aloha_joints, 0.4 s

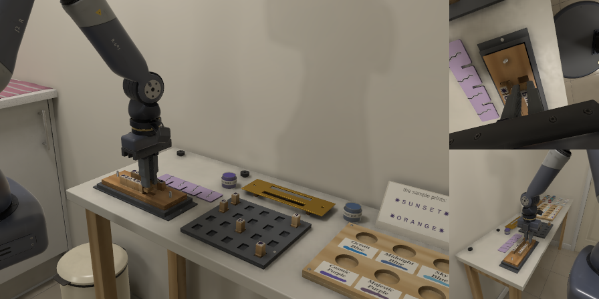R joints 4 39 107 0 33 78, 429 -25 62, 0 0 -100, -99 -14 0, 13. Torso joints 547. Camera -95 -801 493, 66 66 -36, 71 -70 1
[0.069, 0.687, 1.871, -0.001, 0.579, 1.367, 0.11, 0.547]

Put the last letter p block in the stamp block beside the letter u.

[0.055, 0.703, 1.874, -0.001, 0.559, 1.381, 0.06, 0.547]
